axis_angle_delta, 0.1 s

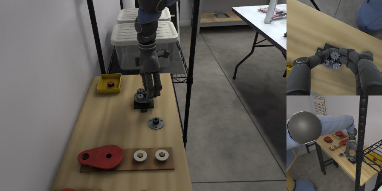R 758 48 54, 0 0 -100, -88 47 0, 32, tips 0 -28 176, 15 24 178, -15 29 178. Base. Camera 285 556 543, 57 -57 -59, -73 -68 -5

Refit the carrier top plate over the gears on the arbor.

position: 0.0 0.0 1.5; thumb: 0.0 0.0 0.0; index: 0.0 0.0 0.0; middle: 0.0 -0.3 0.0
base: 0.0 0.0 0.0
